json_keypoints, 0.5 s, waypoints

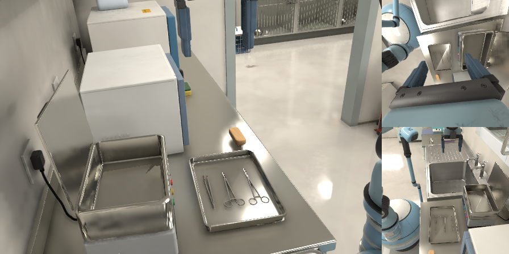R 77 524 473, 0 0 -100, 0 100 0, 91. Camera -457 665 623, 87 -14 -48, -20 -98 -7
{"arm": {"points": [77.4, 524.4, 593.3, 77.4, 468.7, 473.3, 77.4, 580.1, 473.3]}}

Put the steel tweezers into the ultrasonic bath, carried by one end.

{"arm": {"points": [104.2, 522.8, 530.2, 104.0, 500.6, 410.2, 104.4, 545.1, 410.2]}}
